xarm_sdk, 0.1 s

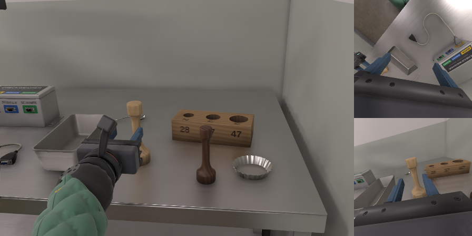R 793 67 106, 59 81 2, 81 -59 0, 48. L 573 289 281, 0 0 -100, 0 100 0, 110. Camera 621 -559 396, 39 84 -38, 90 -44 -4
right.set_servo_cartesian([793.4, 67.0, 105.7, 4.1, -88.7, -130.0])
right.set_gripper_position(368)
left.set_servo_cartesian([573.1, 289.2, 280.5, -180.0, -0.1, 180.0])
left.set_gripper_position(850)

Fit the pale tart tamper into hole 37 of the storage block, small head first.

right.set_servo_cartesian([796.3, 71.0, 100.9, 3.4, -88.7, -129.2])
left.set_servo_cartesian([573.1, 289.0, 280.5, -180.0, -0.1, 180.0])
